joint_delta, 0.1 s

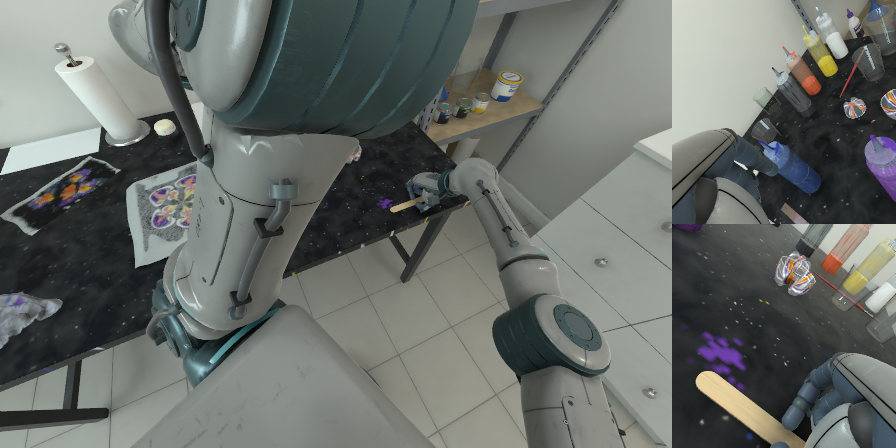R joints 77 -17 94 25 -64 -59 -19, 608 217 -3, -5 2 -100, 36 93 0, 0, tips 18 34 104, 19 61 104, 7 32 70, -8 29 65, -16 31 56. L joints 157 -19 -77 127 -130 54 101, 303 523 270, 0 0 -100, -74 -67 0, 65, tips 15 10 122, 16 -103 119, 7 -36 87, -9 -32 78, -18 -32 71. Torso joints 709. Camera 101 50 593, 40 39 -83, 70 -72 0

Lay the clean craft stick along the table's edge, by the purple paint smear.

R499495501491501500495501t500504497i501494497m500500501r500500499l500500501 L500501500500500500500501t500500500i500500500m500500500r500501499l500500501
